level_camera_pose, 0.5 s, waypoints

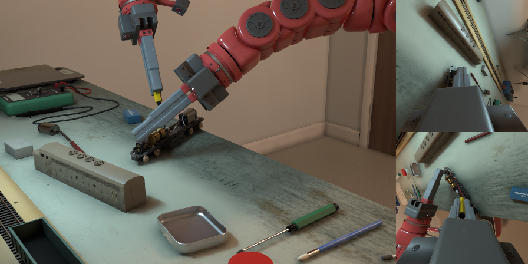R -78 200 837, 19 83 -52, -22 55 81, 10. L -91 240 711, -78 57 -27, -61 -78 12, 0. Camera 1140, -1 32 95, 100 3 0
R480550459519583448478555581010 L477560428422557473439422512000

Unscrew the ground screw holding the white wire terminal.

R484551461506577437513562577001 L477561428423558473438422511000
